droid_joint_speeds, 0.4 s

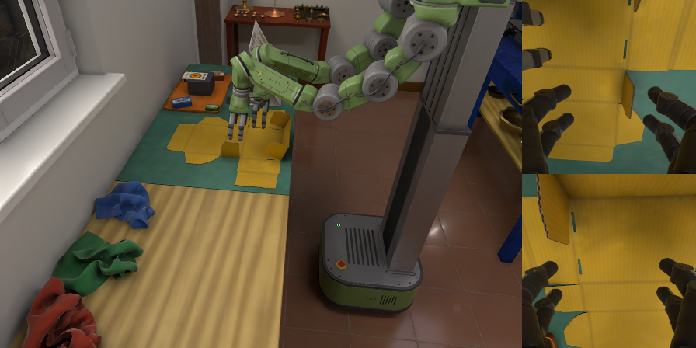R joints -16 12 32 67 53 -139 -20, 552 -62 91, 4 0 -100, 0 100 0, 113, tips 18 -65 147, 18 64 147, -18 66 147, -18 -66 147. L joints -12 30 14 68 50 -133 -28, 623 82 114, 10 -3 -99, 0 100 -3, 84, tips 19 50 146, 18 -50 147, -18 -50 147, -18 50 147. Torso joints 742. Base. Camera 420 1299 877, 7 -78 -62, -99 -11 2

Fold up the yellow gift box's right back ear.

[0.16, -0.06, 0.07, 0.21, 0.07, -0.10, -0.08, 0.20, 0.000, 0.010, 0.000, 0.000, -0.017, 0.000, 0.000, -0.016, 0.000, 0.000, 0.017, -0.001, -0.04, -0.11, 0.13, -0.04, 0.10, -0.20, 0.15, 0.24, -0.001, 0.013, 0.001, 0.000, -0.010, 0.000, 0.000, -0.010, 0.000, 0.000, 0.009, -0.001, 0.001, 0.000, 0.000, 0.000]
